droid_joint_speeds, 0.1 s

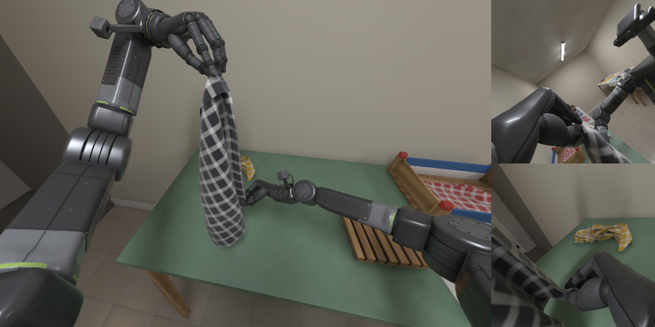R joints 73 22 -96 79 123 -19 19, 487 114 138, -39 74 -54, 90 44 -5, 0, tips 15 36 125, 20 49 125, 4 49 126, -12 47 122, -28 49 109. L joints 89 27 -27 57 135 -106 -44, 441 161 562, -23 -64 -73, 25 69 -68, 0, tips 16 -42 124, 22 -51 126, 3 -46 126, -12 -47 121, -27 -48 109. Torso joints 391. Base. Head 12 38. Camera 78 19 635, 77 16 -62, 21 -98 0

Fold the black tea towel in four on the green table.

[0.00, 0.00, 0.00, 0.00, 0.00, 0.00, 0.00, 1.00, 0.000, 0.000, 0.000, 0.000, 0.000, 0.000, 0.000, 0.000, 0.000, 0.000, 0.000, 0.000, 0.000, 0.000, 0.000, 0.00, 0.00, 0.00, 0.00, 0.00, 0.00, 0.00, 1.00, 0.000, 0.000, 0.000, 0.000, 0.000, 0.000, 0.000, 0.000, 0.000, 0.000, 0.000, 0.000, 0.000, 0.000, 0.000, 0.000, 0.000, 0.000, 0.00, 0.00, 0.00]
